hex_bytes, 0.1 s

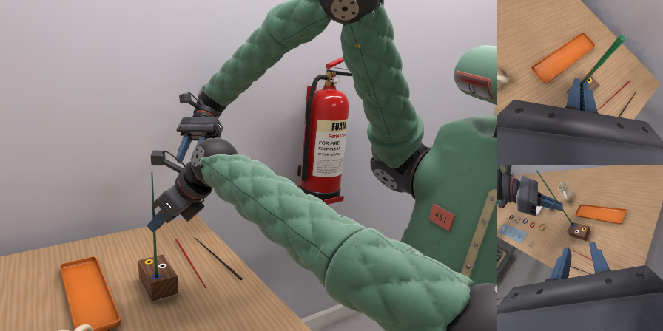R -146 328 998, -26 62 -74, -89 14 43, 35. L -180 396 762, -61 75 25, 38 0 92, 4. Camera 579, 1 32 95, 100 -3 0

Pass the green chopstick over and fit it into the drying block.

800800800800800800AD87EC7FF80A800800800FF5
